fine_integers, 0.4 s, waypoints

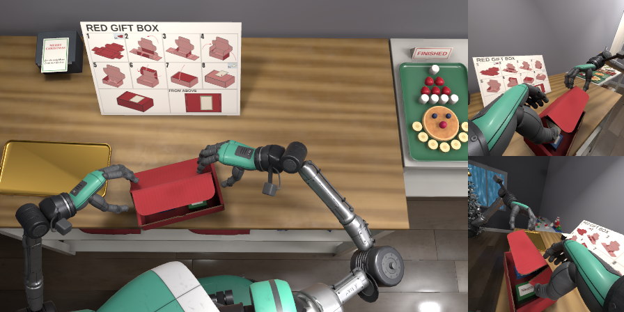R 421 -122 1040, -16 54 -83, 59 73 36, 56, tips 15 11 125, 22 82 126, 4 82 125, -13 82 121, -27 85 109. L 400 90 1064, -14 -70 -70, -87 42 -26, 56, tips 15 -11 124, 21 -82 126, 4 -82 125, -12 -83 121, -28 -85 109. Base. Camera 101 -121 2164, 31 -5 -95, -15 -99 0
42056,-12241,104037,-7893,-26122,-6979,5599,1477,1139,12456,2157,8240,12594,398,8237,12511,-1256,8250,12146,-2736,8470,10902,40021,8954,106388,12122,-21935,8134,5607,1495,-1134,12442,2098,-8250,12569,358,-8232,12537,-1234,-8300,12130,-2766,-8487,10909,0,0,0

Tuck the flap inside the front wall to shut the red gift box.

42028,-12238,104004,-7886,-26126,-6965,5572,1477,1103,12469,2059,8143,12496,394,8253,12515,-1253,8268,12147,-2763,8511,10876,39922,3255,107846,11140,-21505,7465,5560,1552,-1156,12444,2096,-8196,12499,363,-8198,12590,-1232,-8315,12131,-2791,-8447,10903,3,-1,-1
